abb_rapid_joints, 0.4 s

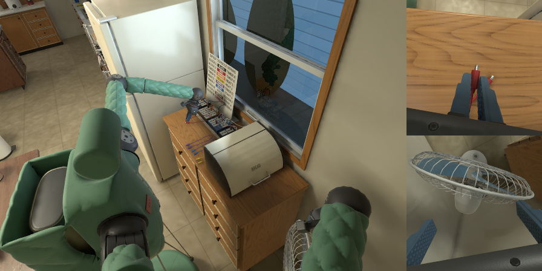R joints -18 125 26 118 121 -78 38, 620 -394 429, 0 0 -100, 0 100 0, 110. L joints 45 94 -65 102 89 -94 11, 468 754 68, -41 5 -91, -2 100 6, 10. Torso joints 735. Base. Camera 280 -584 1142, 15 72 -68, 95 -29 -9
T_ROB_R: MoveAbsJ [-18.5,125.2,26.1,117.5,121.4,-78.1,37.9], vmax, fine, tool0;
T_ROB_R: g_MoveTo 110.0;
T_ROB_L: MoveAbsJ [44.8,93.6,-65.1,102.3,89.3,-94.0,11.5], vmax, fine, tool0;
T_ROB_L: g_MoveTo 10.5;
Set_torso [734.8];
Set_base [0.0,0.0,0.0];

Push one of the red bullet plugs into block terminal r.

T_ROB_R: MoveAbsJ [-18.5,125.4,26.3,117.2,121.6,-78.2,37.8], vmax, fine, tool0;
T_ROB_L: MoveAbsJ [49.3,99.4,-66.7,109.6,86.6,-79.9,20.0], vmax, fine, tool0;
T_ROB_L: g_MoveTo 0.5;
Set_torso [731.9];
